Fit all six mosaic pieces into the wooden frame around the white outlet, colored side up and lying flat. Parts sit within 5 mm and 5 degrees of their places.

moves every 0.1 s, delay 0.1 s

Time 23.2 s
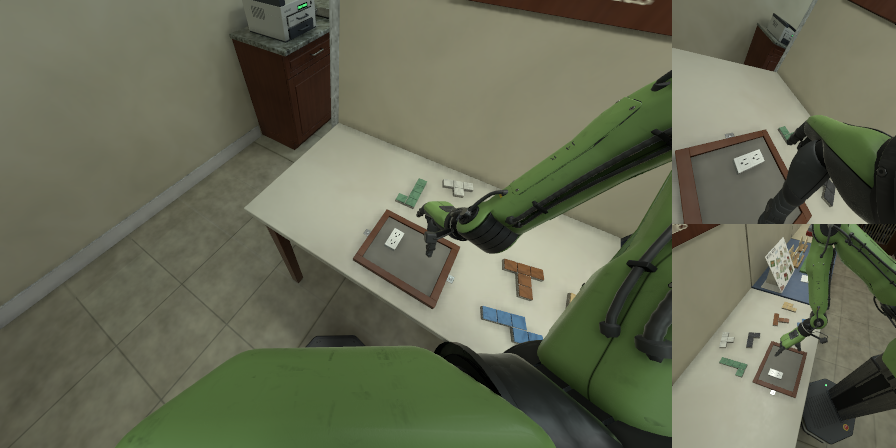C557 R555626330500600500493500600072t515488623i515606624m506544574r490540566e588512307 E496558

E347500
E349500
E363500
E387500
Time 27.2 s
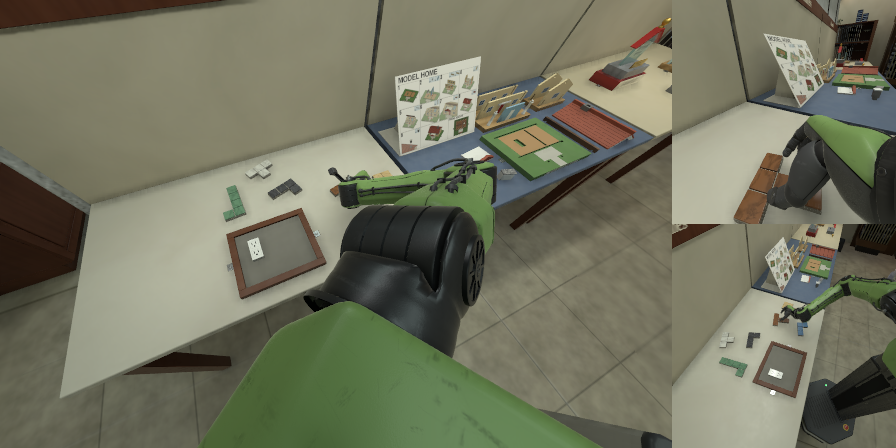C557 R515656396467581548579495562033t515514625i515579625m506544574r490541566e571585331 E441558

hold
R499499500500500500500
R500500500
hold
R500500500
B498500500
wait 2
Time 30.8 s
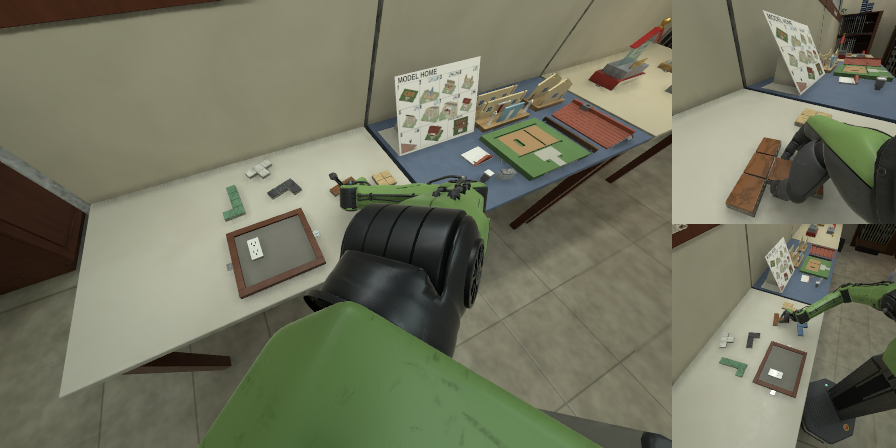C557 R515664396466584543579500562018t515524624i515569625m506544570r490541562e569593326 E441558

R483470500505492500500m500500497
R469471497503485501500m500500497r500501497
R454477493500477502500
R447485486498471502500m500500497r500501498
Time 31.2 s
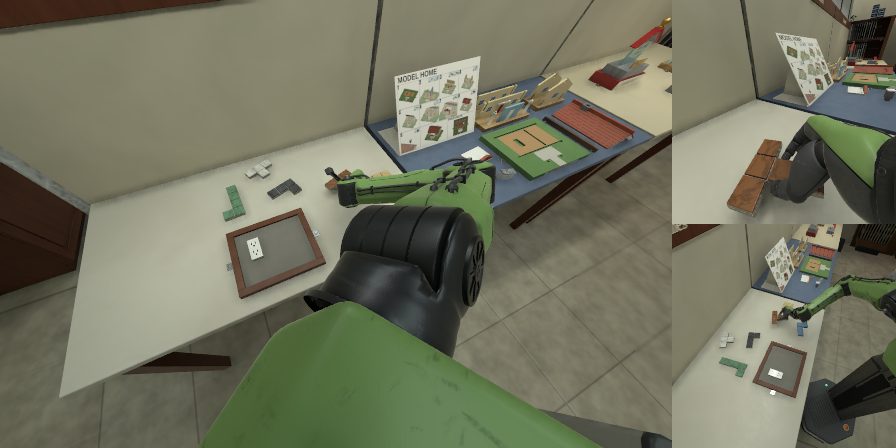C557 R508654396461581544572496570018t515524624i514569625m507544566r490541559e570584332 E441558

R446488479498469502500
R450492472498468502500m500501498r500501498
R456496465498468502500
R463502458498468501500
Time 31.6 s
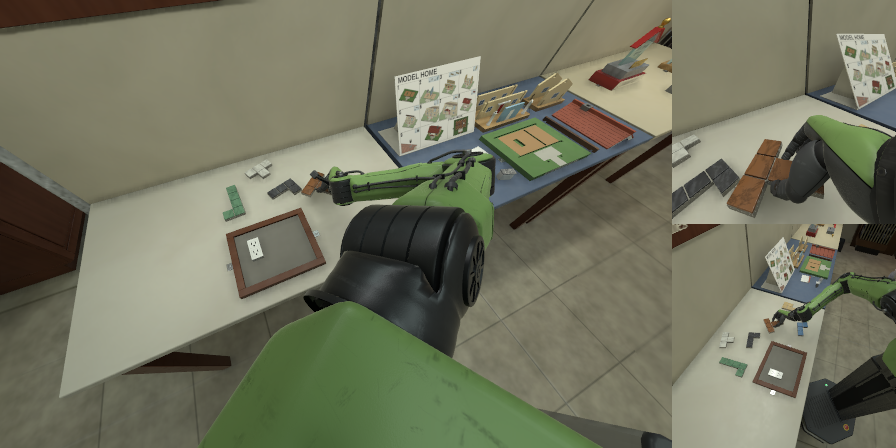C557 R487649387446581522537499593018t515524624i514569625m507544563r490542556e569583334 E441558

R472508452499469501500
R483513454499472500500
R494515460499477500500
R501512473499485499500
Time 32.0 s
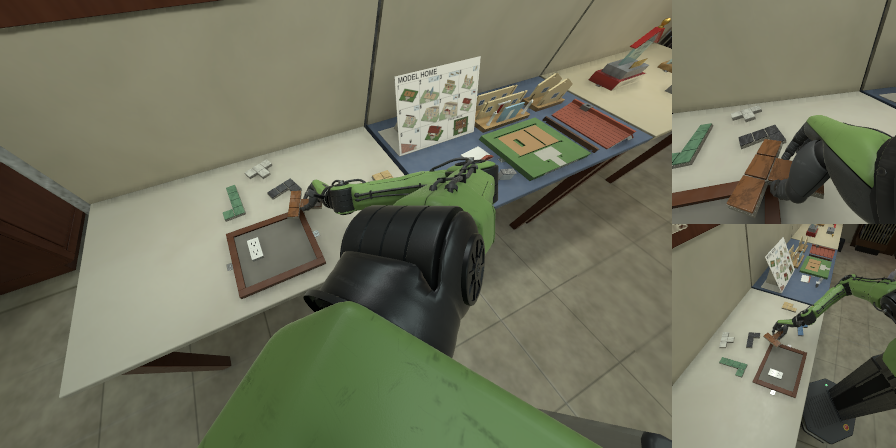C557 R475652368441581497496501600018t515524624i514569625m507545563r490543555e572585330 E441558

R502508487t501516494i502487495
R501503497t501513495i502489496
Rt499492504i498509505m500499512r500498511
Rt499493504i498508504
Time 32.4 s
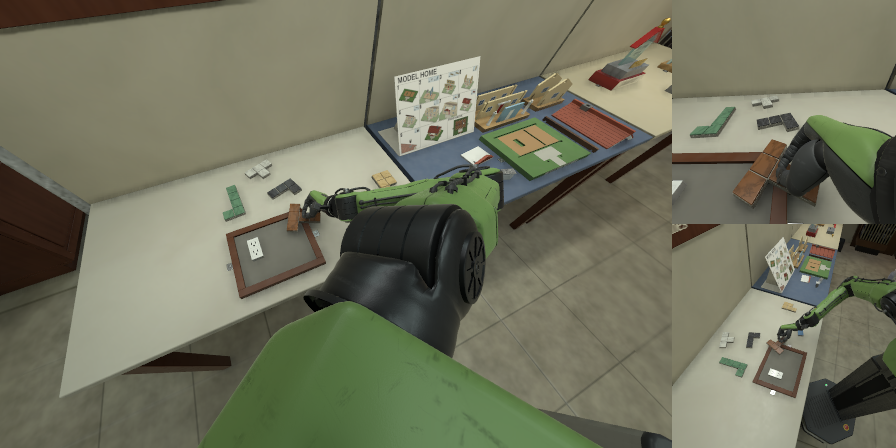C557 R475655361442581489483502598000t516542620i517552621m507545563r490543555e573586328 E441558

Rt500495503r500499508
Rt500502500i500499500m499500502
Rt500496500i500504500
Rt500484501i499515501
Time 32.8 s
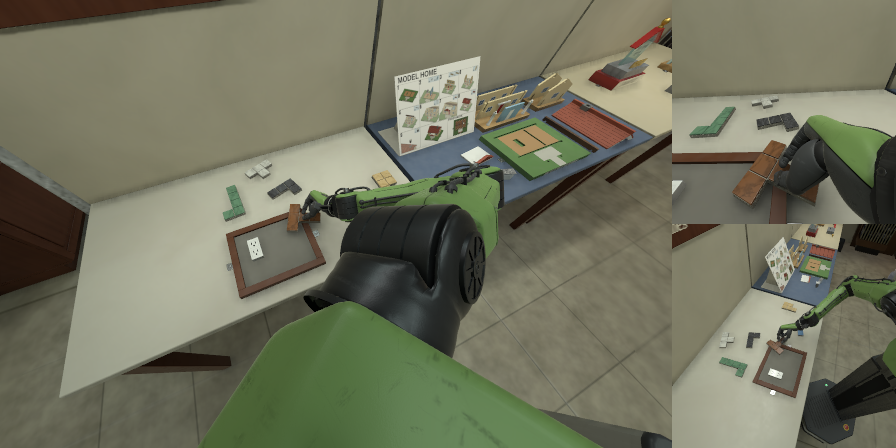C557 R475655361443581488483502598000t515537624i516558625m506543574r490541566e573586328 E441558

Rt500478501i499521501
Rt500483500
hold
hold
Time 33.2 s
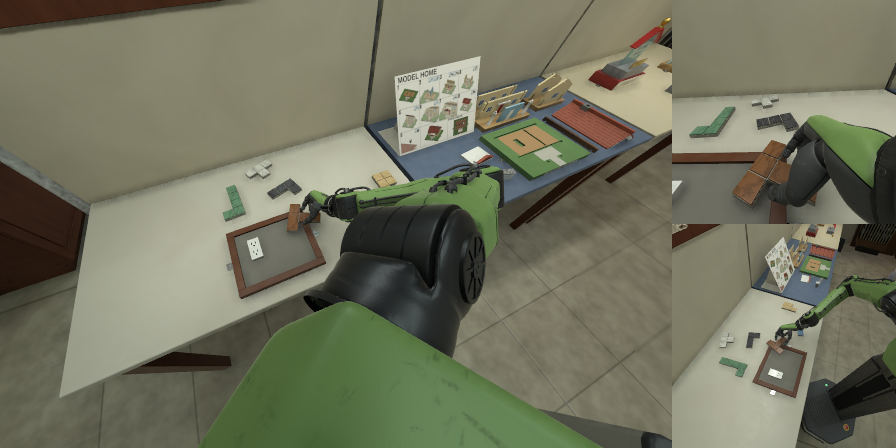C557 R475655361443581488483502598030t515516624i515579626m506543574r490541566e573586328 E441558

hold
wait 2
R499500500500501500500
R498499501501504499500
R497499502502507498500
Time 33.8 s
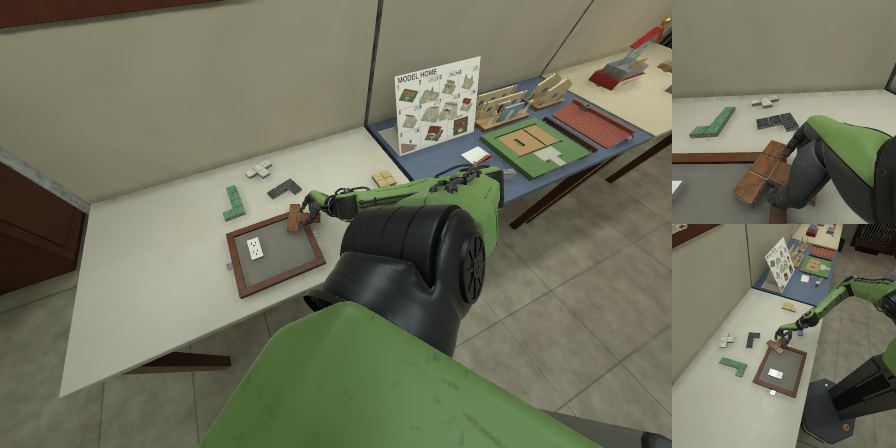C557 R475655361442581489483502599032t515514624i515580626m506543574r490541566e573586328 E441558

R497498502502511496500
R496501502502512496500
R497509501500508497500
R498515500499504498500
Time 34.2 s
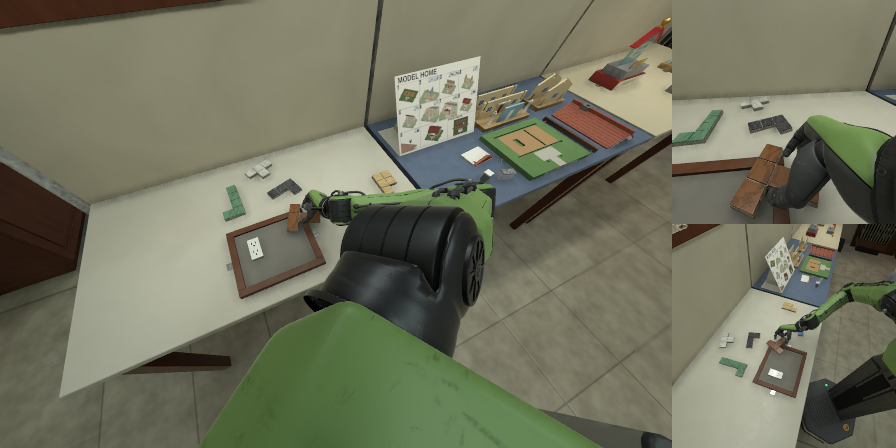C557 R474655362445584498497500600032t515514624i515580626m506543574r490541566e571595323 E441558

R500514500
R500508500
R500503500
hold
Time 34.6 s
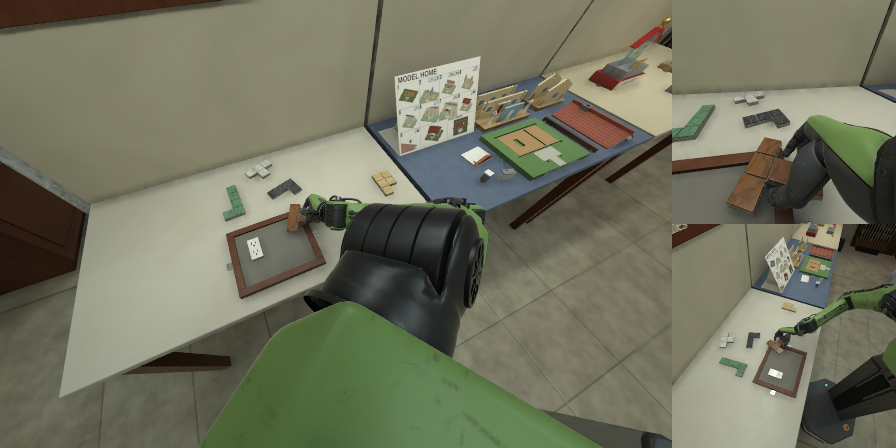C557 R474660362447585499500501600032t515514624i515580626m506543574r490541566e569602317 E441558

hold
Rt500503500i500498499
R500500500t500511500i500490499
Rt500512500i500488500
Rt500511500i500489500
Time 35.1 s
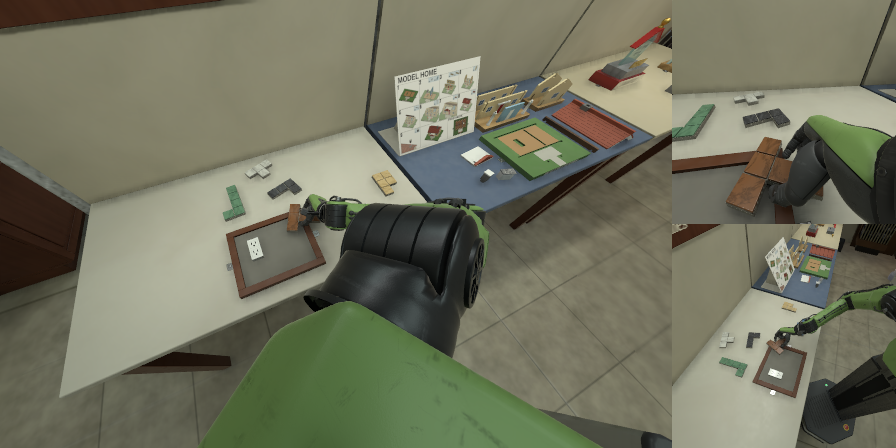C557 R474660363447585499500501600023t515521624i515574625m506543574r490541566e569602317 E441558

Rt500499500i500494500
Rt501510497i502490497m500501499r500500498
Rt502521494i503480494m501500497r500500497
Rt503528491i504474491r500500497
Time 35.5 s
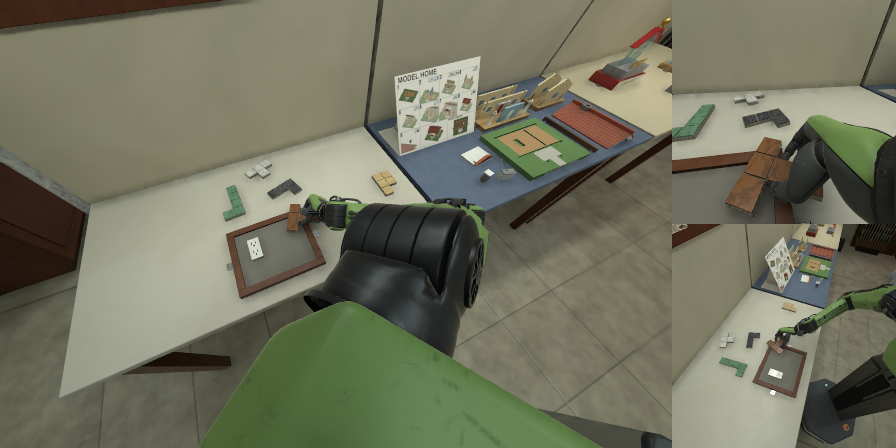C557 R474660363447585499500501600019t515523624i516570625m506543573r490541565e569602317 E441558

Rm500500497r500500497
R499493500t502528491i503473491m500500497r500500497
R499484500501499501500m500500497r500500497
R500481500501494502500m500500497r500500497
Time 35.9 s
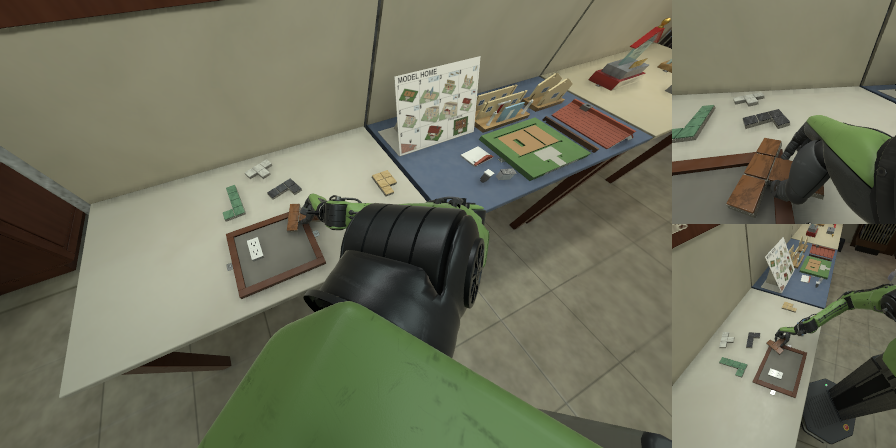C557 R474658363446584500500500600017t514524624i514570625m506543569r490541561e569601318 E441558

R502485500501489504500
R505494499499488503500t504528491m500500497r500501497
R508502497497490502500
R508504497
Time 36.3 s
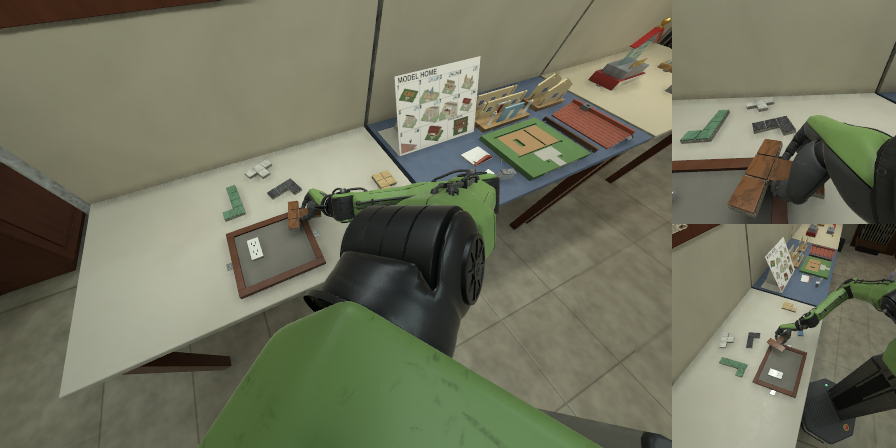C557 R475654362444582492487500599017t514524624i514570625m507543565r490541557e572589326 E441558

R504502498499498500500m500501498r500501499
hold
hold
R500499500500500500500
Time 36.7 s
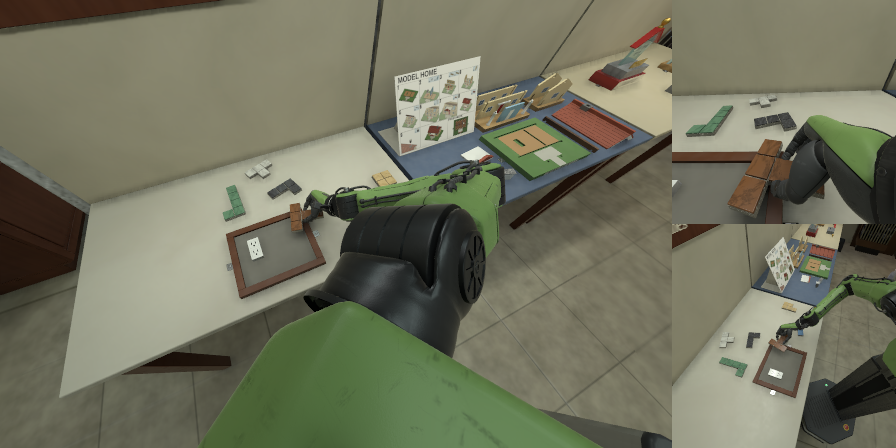C557 R476655361444582489483502599018t514524624i514570625m507544563r490542556e573585329 E441558

B498500507
B495500522
B491500541
R499499498 B488499556
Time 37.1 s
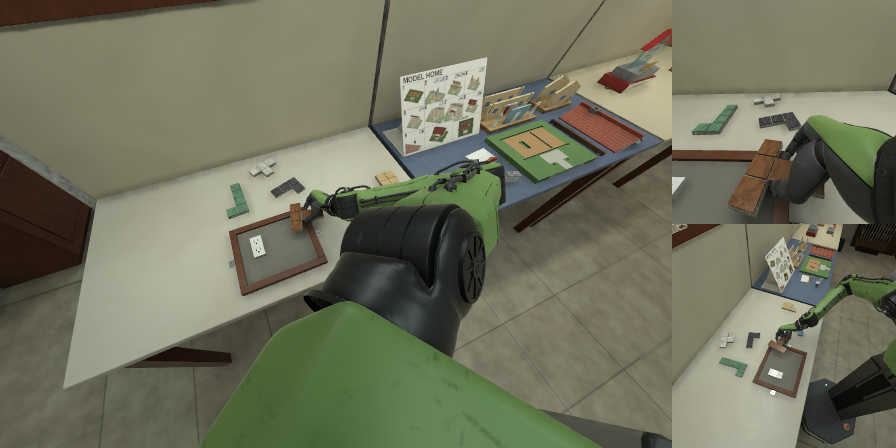C557 R476655361444582489483502599018t514524624i514570625m507544563r490542556e574584328 E441558

B486499563
B487499560
B490499548
B493500530
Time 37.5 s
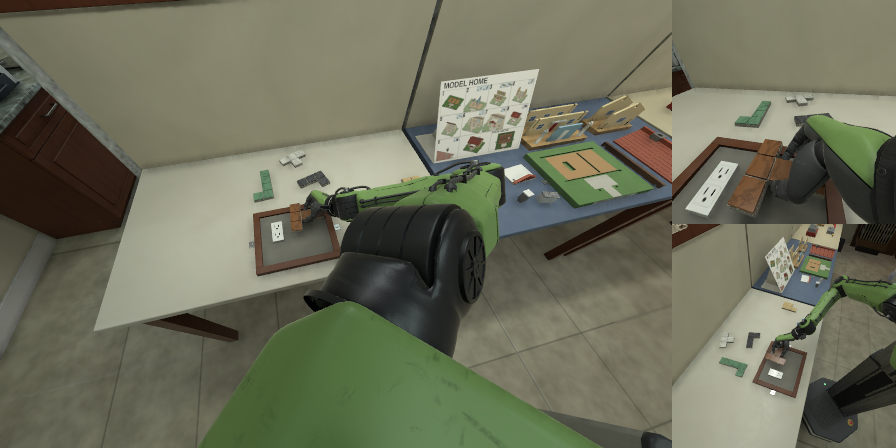C557 R476655361444582489483502599018t514524624i514570625m507544563r490542556e575585328 E441558

R500500501
hold
hold
hold
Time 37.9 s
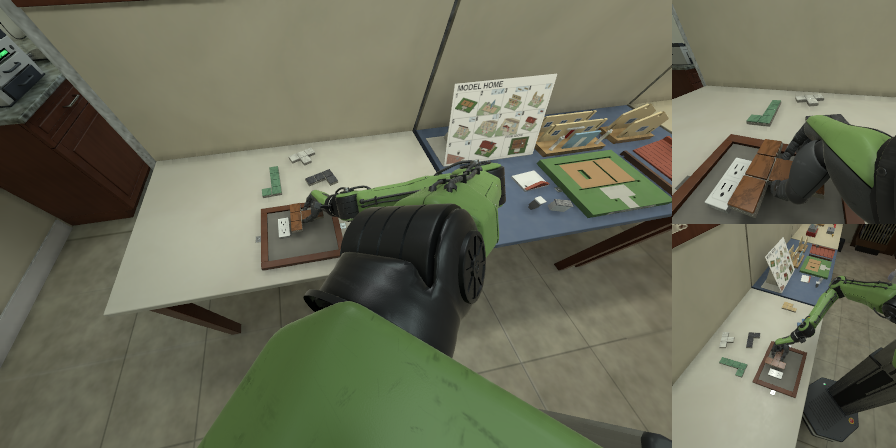C557 R476655361444582489483502599018t514524624i514570625m507544563r490542556e573585329 E441558

hold
R497496499500499501500
R495495499499498503500
R494497500499498504500
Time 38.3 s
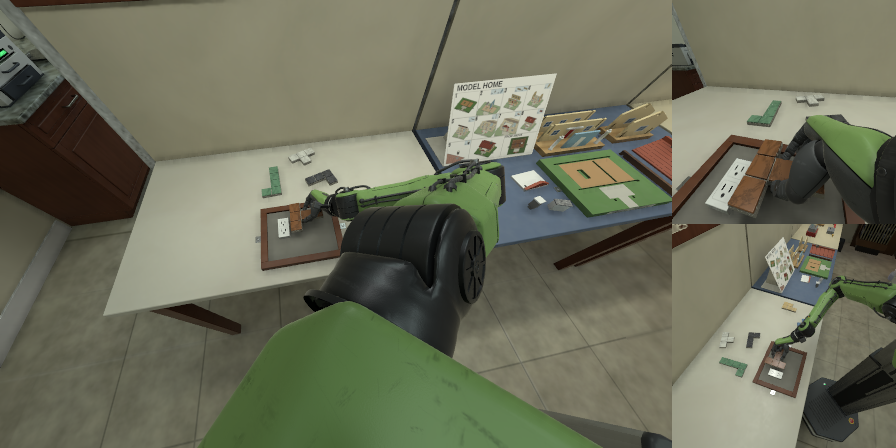C557 R476654361443582488483502598018t514524624i514570625m507544563r490542556e573584329 E441558

R494502500500499504500
R496506500501499503500
R498508499
R500507499501500501500
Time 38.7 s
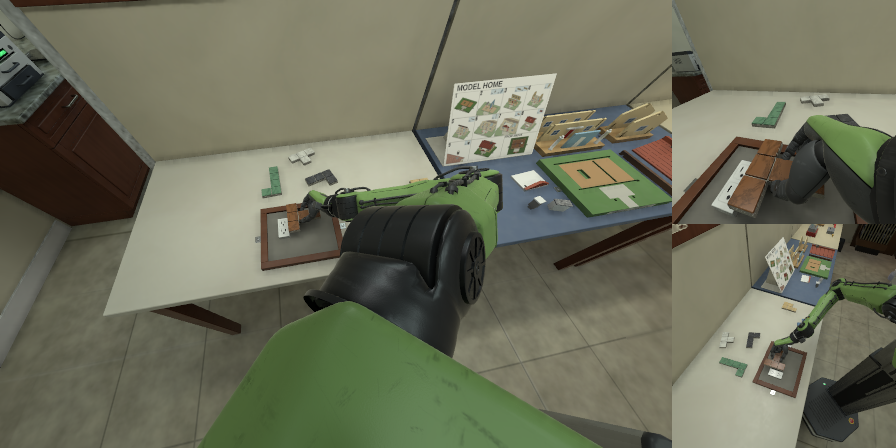C557 R474656361440579487480501598018t514524624i514570625m507544563r490542556e573587327 E441558

R500505500
R500503500
hold
hold
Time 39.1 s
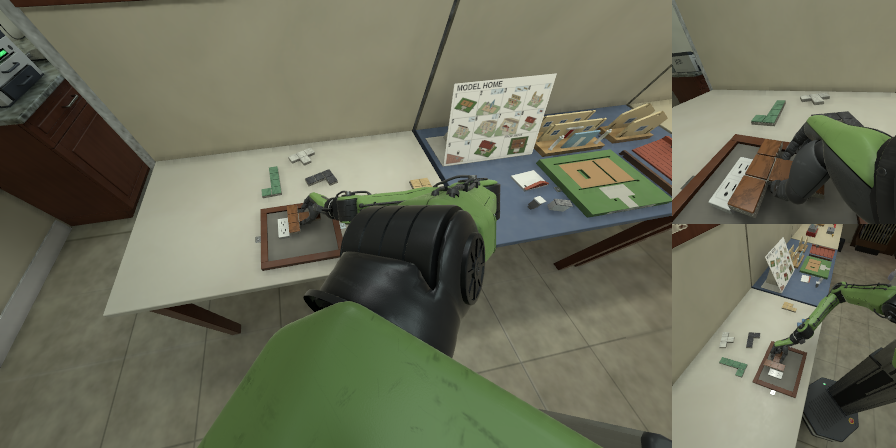C557 R474658361440579488481501598018t514524624i514570625m507544563r490542556e573591324 E441558

hold
hold
R499500500
hold
hold
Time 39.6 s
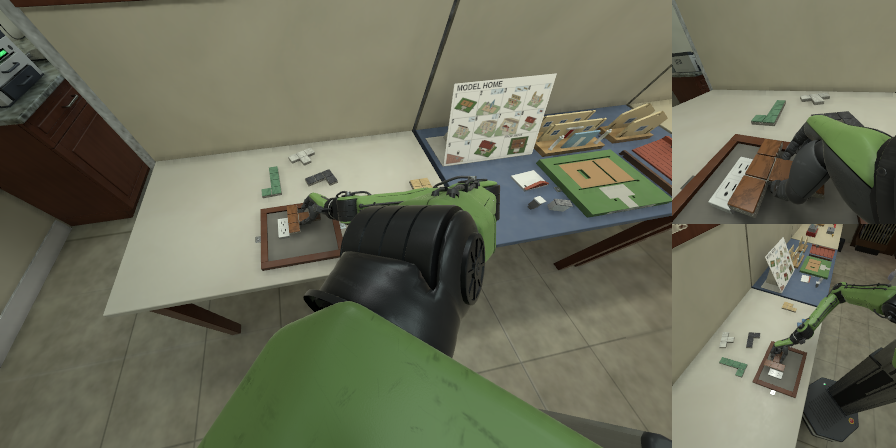C557 R474658361440579488481500598018t514524624i514570625m507544563r490542556e573591324 E441558

hold
R500503499500500501500
R500506499
R500507499500500501500
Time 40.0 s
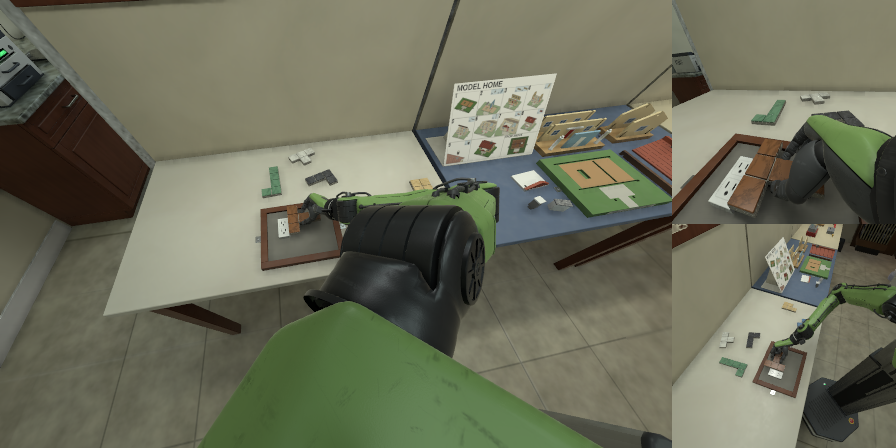C557 R474659361439578488481500598018t514524624i514570625m507544563r490542556e573593322 E441558

R499506499
R499506500501500501500
R499505500
R500505499500501500500
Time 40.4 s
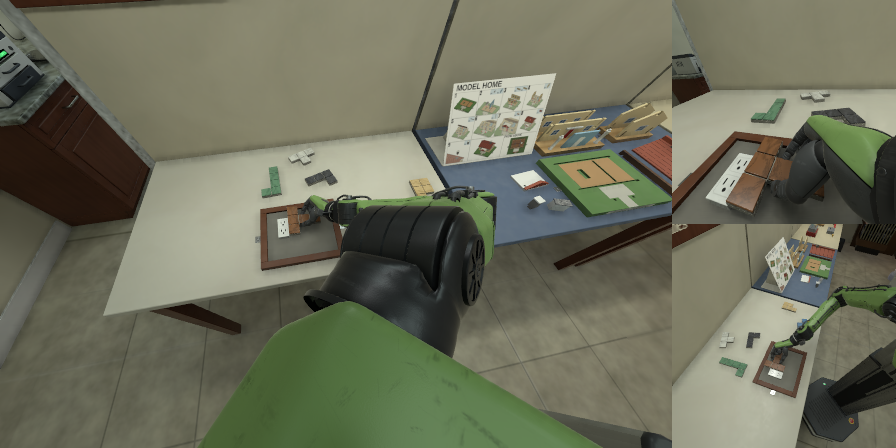C557 R473661362438578488481499598018t515524624i514569625m507544563r490542556e572596321 E441558

R501505499499501499500t502521494i504479494m500501500r500501500
Rt500507499i501493499m500501500r500501500
Rt500499500i500501500m500499500r500499500
R500504499t499498500i499502500m500499500r500499500
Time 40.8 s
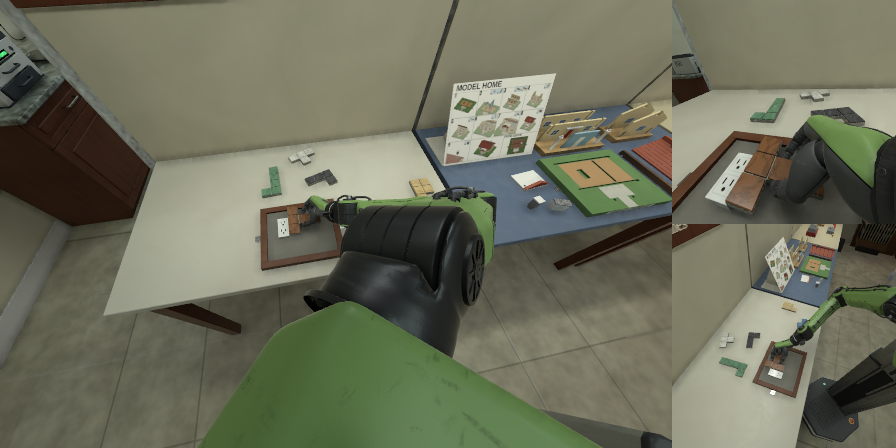C557 R474661361438578488481500598019t516523624i515571625m507545563r490543556e572595321 E441558

Rt500497500i500502500
Rt500496500i500503500
hold
Ri500501500m500500503r500499503
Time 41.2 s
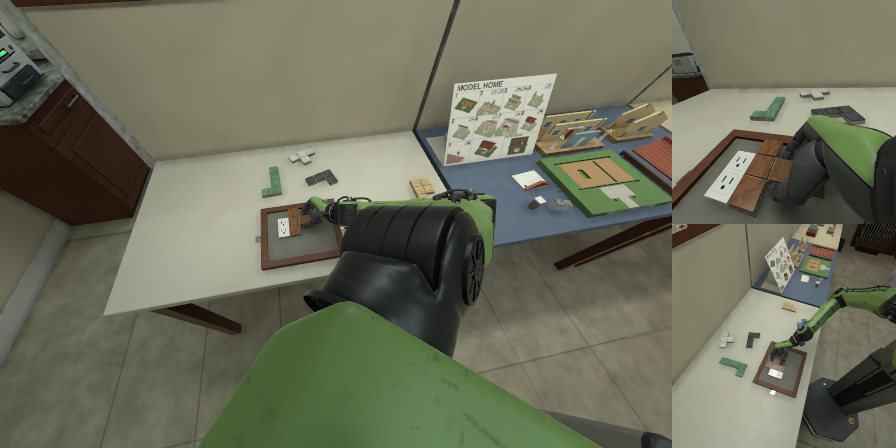C557 R474662361438578488481500598025t515519624i514574625m507544563r490542556e573596320 E441558

Rm500500506r500499505
Rm500500506r500499505
Rm500500506r500499506
Ri501501500m500500505r500499505
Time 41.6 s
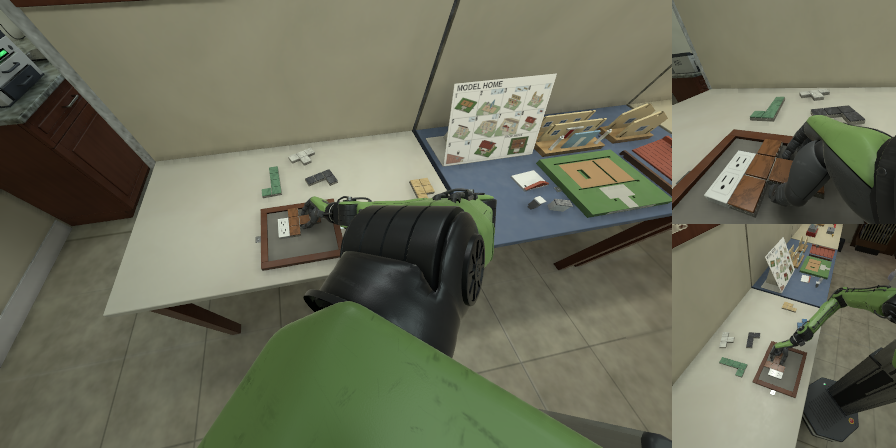C557 R474662361438578488481500598026t515518624i514575625m507544569r490541561e573596320 E441558

hold
R500498501500501500500m500500502
R499488505499502499500r500500501
R498478512500504499500
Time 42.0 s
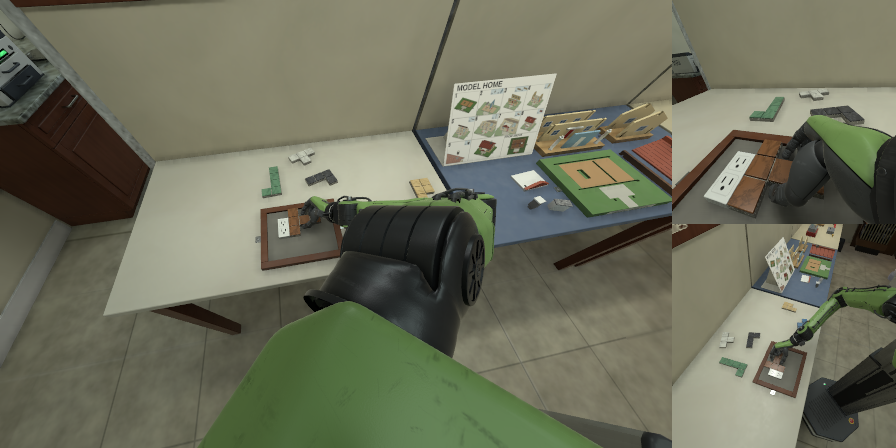C557 R474661361438578488482501598026t515518624i515576625m507544574r490540565e573596320 E441558

R499478533501512499500
R502484553503520499500t500496500i500504500
R509488564504525499500
R515490564504528499500
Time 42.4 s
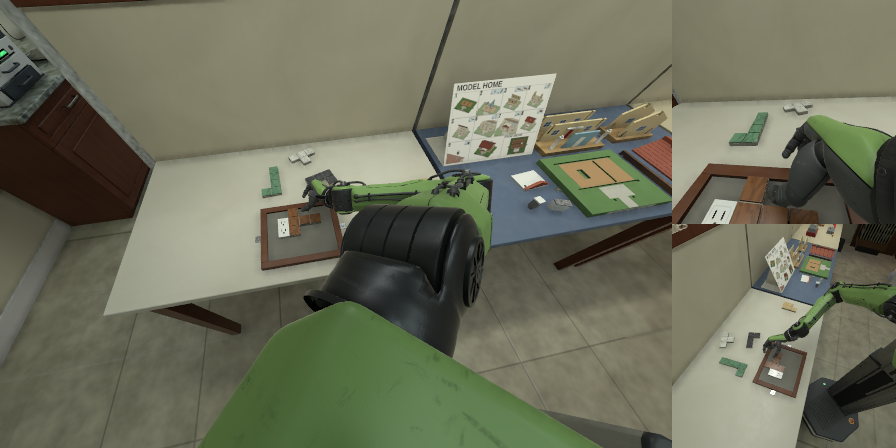C557 R475653377439579502502498600029t515516624i515578625m507544574r490540566e570590328 E441558

R523492563503530499500
R529494560503532499500
R536494555502534499500
R540495549501535500500
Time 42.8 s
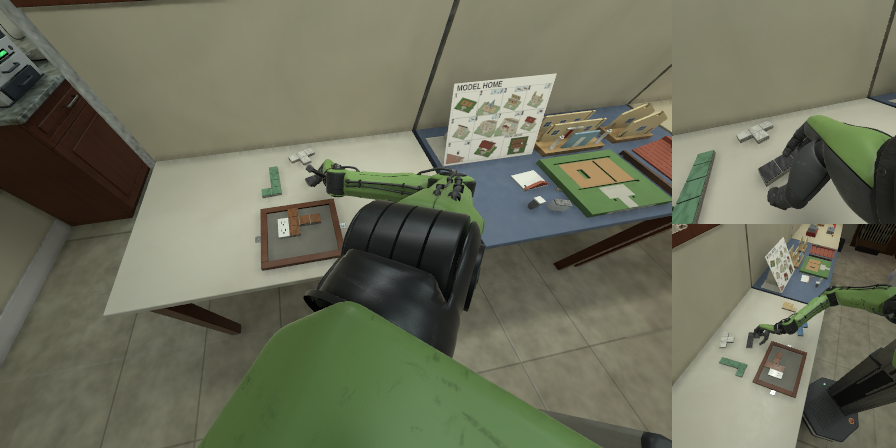C557 R485651403447579530542495591032t515514624i515579625m507544574r490540566e563593331 E441558

R543496541501535500500
R544498533500535501500
R545500524500535501500
R545501516499534500500
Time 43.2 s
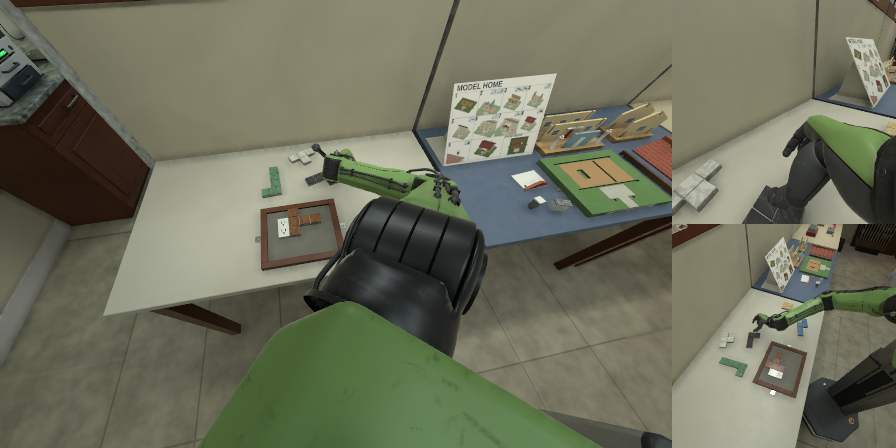C557 R505650420469578553583495555032t515514624i515579625m507544574r490540566e554598334 E441558

R543503508498534500500
R540505501498535500500
R536507493497535500500
R532508487497533500500
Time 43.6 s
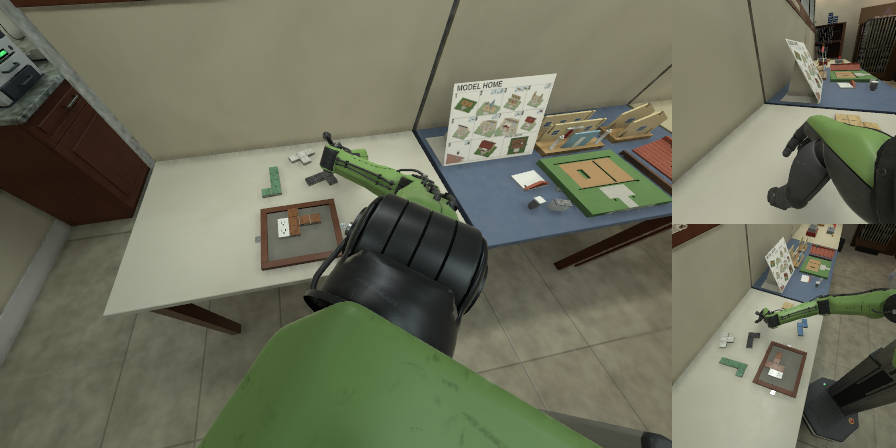C557 R520652423493580560599497517032t515514624i515579625m507544574r490540566e547600335 E441558

R525509483497528499500
R517509483497522499500
R509505488497513499500
hold
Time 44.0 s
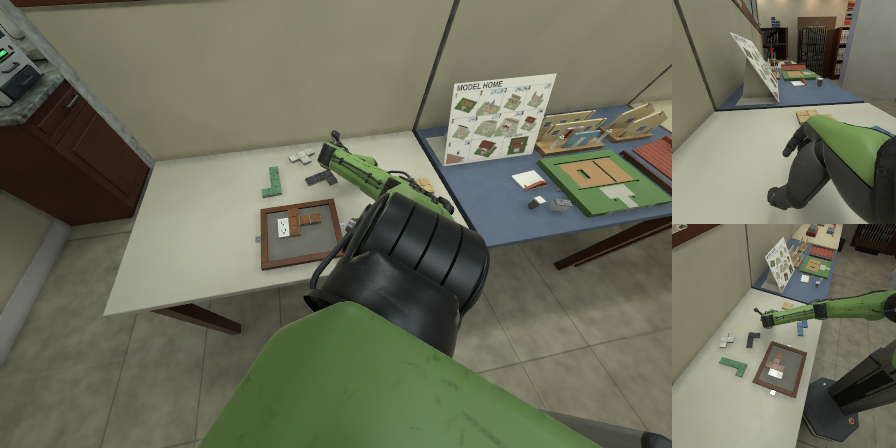C557 R530656416514582555598496481032t515514624i515579625m507544574r490540566e540603336 E441558

hold
hold
B500500504
B502500515
B504500531
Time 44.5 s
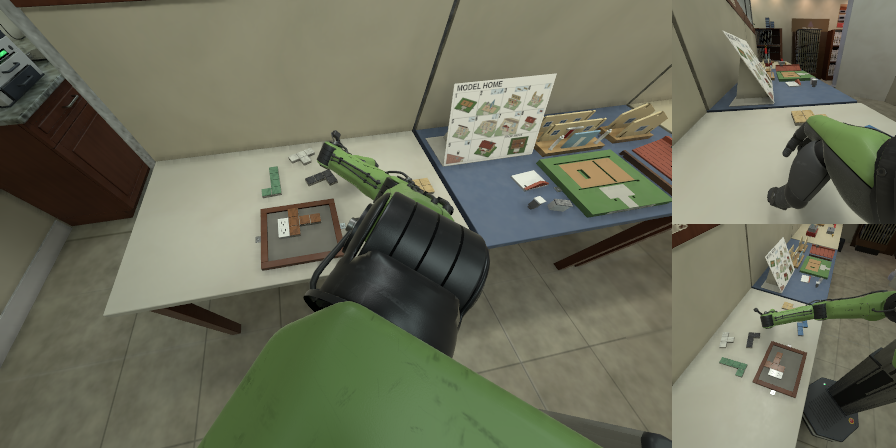C557 R530656416516583554598495479032t515514624i515579625m507544574r490540566e538603336 E441558

R498500500 B506500547
R497500500 B507500560
B508501569
R498499499 B508501574
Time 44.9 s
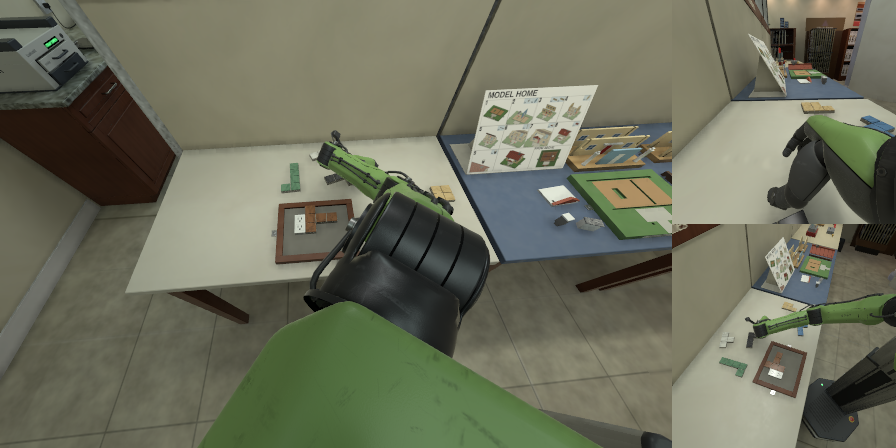C557 R530656416515583554598495479032t515514624i515579625m507544574r490540566e538603336 E441558

B508501575
B508501571
B508501564
B506500553
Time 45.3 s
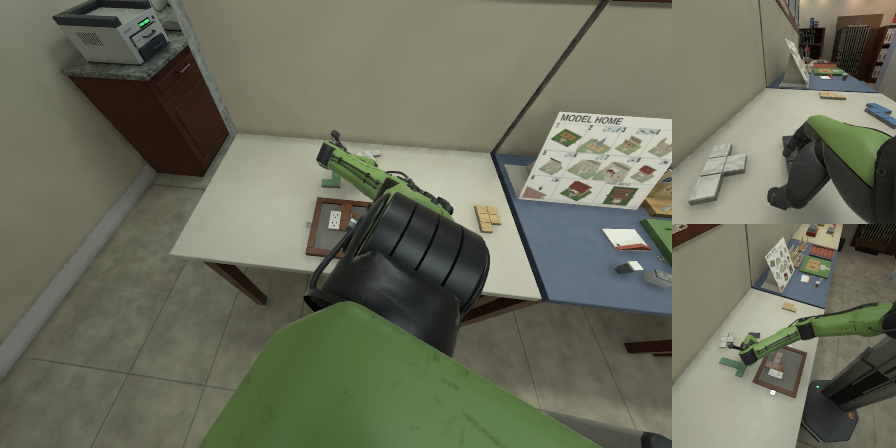C557 R530656416515583554598495479032t515514624i515579625m507544574r490540566e538603336 E441558

R501500500 B504500539
R502500500 B503500523
R503500500
R502500500
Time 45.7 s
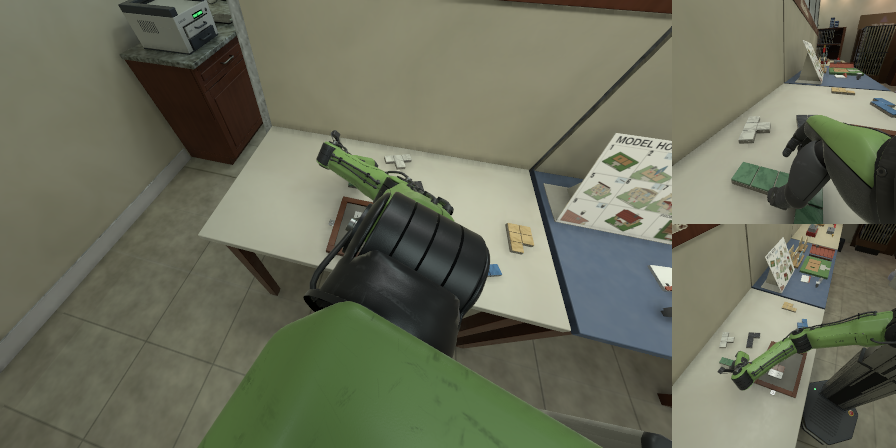C557 R530656416516583554598495479032t515514624i515579625m507544574r490540566e539603336 E441558

hold
hold
hold
hold
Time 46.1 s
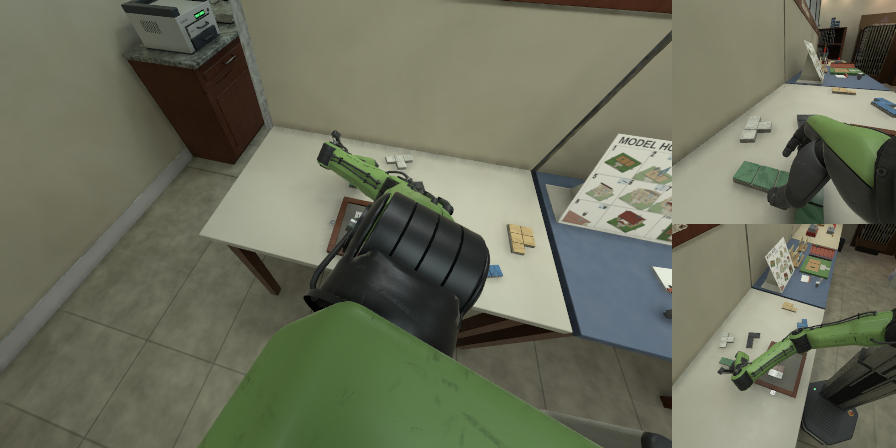C557 R530656416516583554598495479032t515514624i515579625m507544574r490540566e538603336 E441558

R502507499501500501500
R504514498502500502500
R504520497501500503500
R502519499500500503500
